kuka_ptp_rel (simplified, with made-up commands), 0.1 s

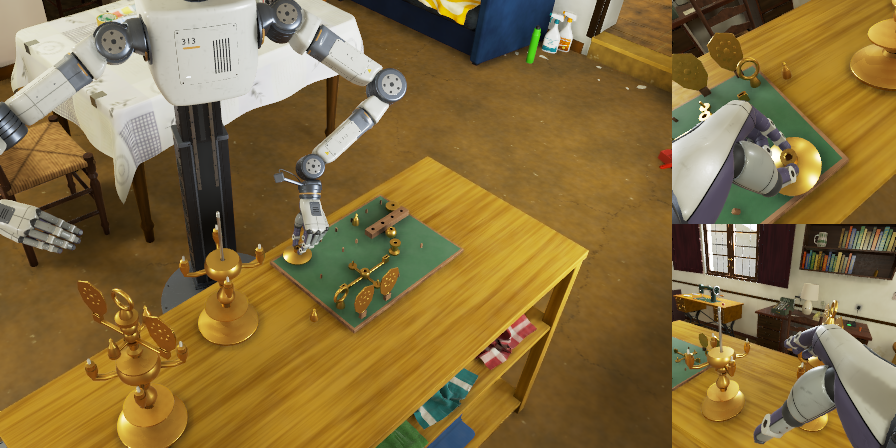R joints 31 63 -13 69 129 -77 -40, 551 -425 1178, 2 69 -72, 79 44 44, 96, tips 15 -12 123, 21 106 124, 4 106 125, -13 107 122, -28 104 102. L joints 45 51 -94 112 1 -47 111, 458 134 870, 5 -38 -92, -99 -12 0, 7, tips 14 -30 124, 15 -61 125, 7 -44 69, -10 -40 61, -21 -40 55. Torso joints 844. Base. Camera 1721 -324 2156, -68 31 -66, 38 93 4

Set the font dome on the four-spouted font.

R: PTP_REL {A1 0.08, A2 -0.05, A3 -0.06, A4 -0.05, A5 -0.05, A6 -0.01, A7 0.01}
L: PTP_REL {A1 1.56, A2 0.91, A3 0.66, A4 2.65, A5 2.62, A6 -1.79, A7 -1.53}
L: GRIP(0.0)
L: SET_middle({middle_x 0.0, middle_y -0.1, middle_z -1.1})
L: SET_ring({ring_x -0.1, ring_y -1.0, ring_z -1.0})
L: SET_little({little_x -0.5, little_y 0.2, little_z -1.6})
